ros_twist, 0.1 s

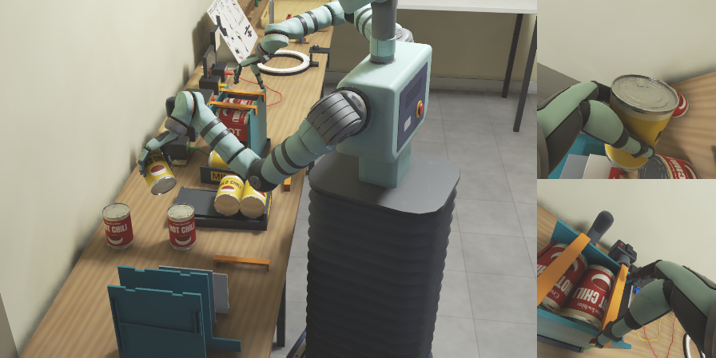R 528 -205 272, 0 0 -100, 100 0 0, 81, tips 13 -10 103, 18 89 104, 3 90 105. L 536 307 213, -5 21 -98, -46 -87 -17, 68, tips 14 2 106, 18 -79 106, 3 -79 106. Base. Camera -499 1560 1177, 40 -75 -53, -88 -47 -1

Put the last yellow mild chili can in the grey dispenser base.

right_twist: {linear: {x: 0.000, y: 0.000, z: 0.000}, angular: {x: 0.00, y: 0.00, z: 0.00}}
right_gripper: {position: 0.081}
right_thumb: {thumb_x: 0.000, thumb_y: 0.000, thumb_z: 0.000}
right_index: {index_x: 0.000, index_y: 0.000, index_z: 0.000}
right_middle: {middle_x: 0.000, middle_y: 0.000, middle_z: 0.000}
left_twist: {linear: {x: -0.041, y: -0.207, z: -0.091}, angular: {x: 0.32, y: 0.66, z: -0.90}}
left_gripper: {position: 0.053}
left_thumb: {thumb_x: 0.000, thumb_y: 0.000, thumb_z: 0.000}
left_index: {index_x: 0.000, index_y: 0.000, index_z: 0.000}
left_middle: {middle_x: 0.000, middle_y: 0.000, middle_z: 0.000}
cmd_vel: {linear: {x: 0.000, y: 0.000}, angular: {z: 0.00}}
